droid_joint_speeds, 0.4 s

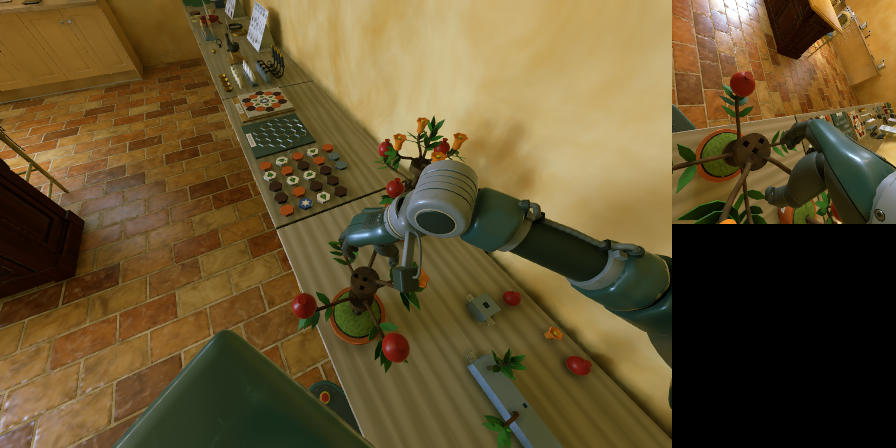R joints 81 21 -81 121 78 -72 -4, 358 118 1171, 19 -14 -97, -18 97 -17, 66, tips 15 6 125, 24 87 126, 6 87 126, -10 41 65, -22 40 58. Torso joints 881. Base. Camera 116 40 1595, 50 34 -79, 56 -83 0

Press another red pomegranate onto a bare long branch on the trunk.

[0.10, 0.11, 0.14, 0.07, 0.20, -0.08, -0.04, 0.31, 0.000, 0.000, 0.000, 0.000, 0.000, 0.000, 0.000, 0.000, 0.000, 0.000, 0.000, 0.000, 0.000, 0.000, 0.000, 0.000, 0.000, 0.000, 0.000]
